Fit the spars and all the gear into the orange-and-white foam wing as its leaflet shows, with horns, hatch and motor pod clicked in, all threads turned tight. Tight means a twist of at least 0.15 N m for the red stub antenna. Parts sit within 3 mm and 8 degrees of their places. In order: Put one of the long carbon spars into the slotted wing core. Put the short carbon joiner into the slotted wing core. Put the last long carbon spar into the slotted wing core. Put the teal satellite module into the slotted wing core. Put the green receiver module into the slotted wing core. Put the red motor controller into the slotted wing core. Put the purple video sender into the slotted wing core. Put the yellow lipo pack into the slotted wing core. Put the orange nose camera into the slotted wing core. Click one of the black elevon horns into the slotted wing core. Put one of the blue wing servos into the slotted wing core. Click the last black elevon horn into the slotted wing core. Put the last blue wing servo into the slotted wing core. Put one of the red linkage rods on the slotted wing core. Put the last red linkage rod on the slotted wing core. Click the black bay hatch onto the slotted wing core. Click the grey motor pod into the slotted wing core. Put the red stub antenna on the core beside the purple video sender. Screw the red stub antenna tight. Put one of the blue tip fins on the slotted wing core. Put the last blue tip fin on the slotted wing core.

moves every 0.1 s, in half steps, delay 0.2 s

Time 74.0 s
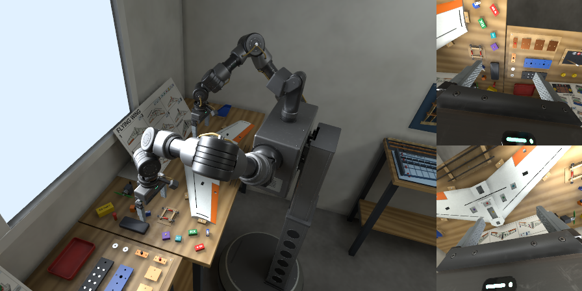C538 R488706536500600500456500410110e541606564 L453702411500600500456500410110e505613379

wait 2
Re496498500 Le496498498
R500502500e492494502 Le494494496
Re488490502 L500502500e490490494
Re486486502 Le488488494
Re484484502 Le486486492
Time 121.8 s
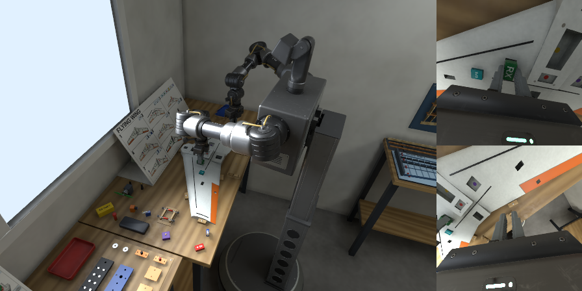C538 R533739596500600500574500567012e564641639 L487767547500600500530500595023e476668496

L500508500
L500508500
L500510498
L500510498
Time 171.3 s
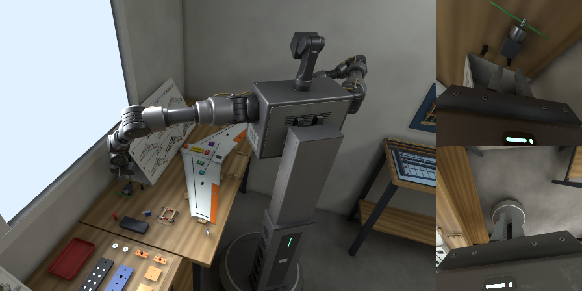C538 R636739602500600500599500487012e690641606 L396763504502597526400500505027e432647464

hold
hold
L502516504500504500500
L504530508500510500500
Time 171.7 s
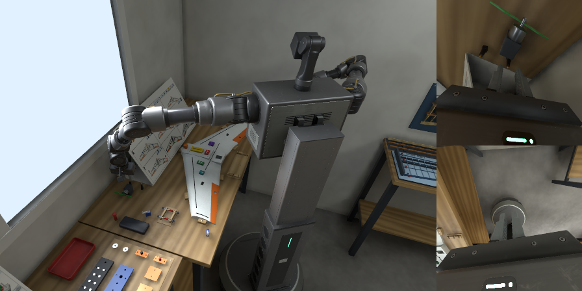C538 R636739602500600500599500487012e690641606 L397762504501597526400500505027e432647464

L506536510
L504532510500506500500
L502528508
L502522506
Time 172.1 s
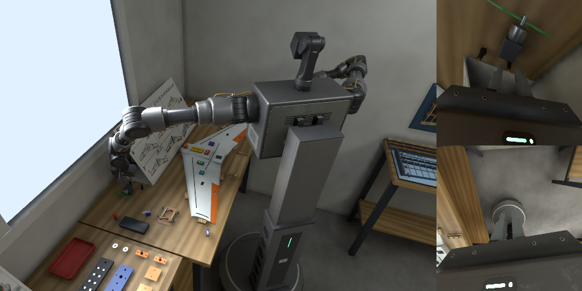C538 R636739602500600500599500487012e690641606 L397766505503597526400500509027e431650468

L500514504
hold
L500500500
L500498498500500500497
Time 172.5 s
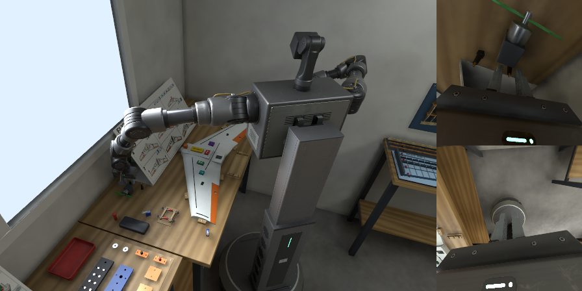C538 R636739602500600500599500487012e690641606 L397772506503597526401500511027e431653471

hold
hold
L500500500500500500497
hold
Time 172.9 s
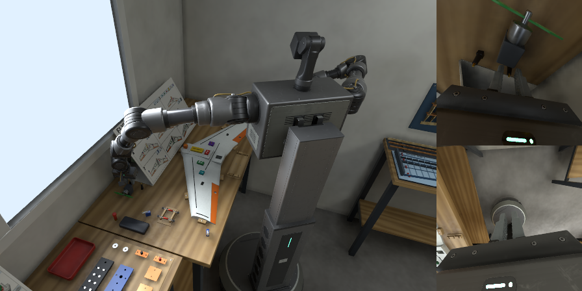C538 R636739602500600500599500487012e690641606 L397772506503597526401500511024e431653471

L502500500500500500497
hold
L500500500500500500497
hold
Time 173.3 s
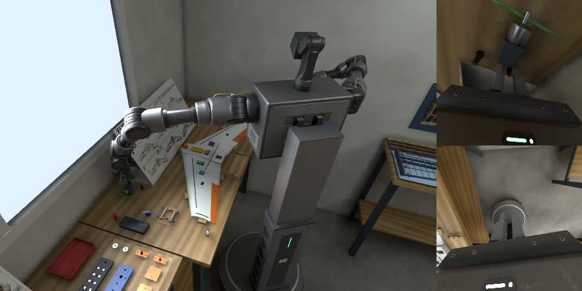C538 R636739602500600500599500487012e690641606 L397772506503597526401500511018e431653471

L500500500500500500497
hold
L500498500500500500497
hold
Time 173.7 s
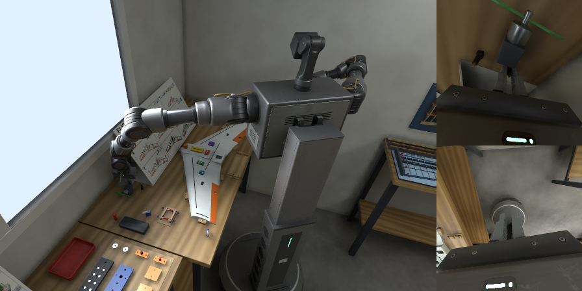C538 R636739602500600500599500487012e690641606 L397772506503597526401500511012e431653471

hold
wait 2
L500482494
L500460488
L498436482
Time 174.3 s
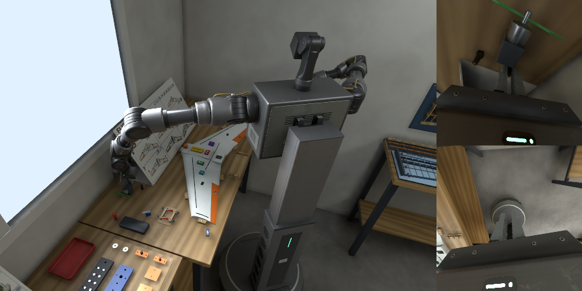C538 R636739602500600500599500487012e690641606 L397772506503597526401500511009e431653471

L502426478
L517432468
L535450461e521458436
L551472453e523464441
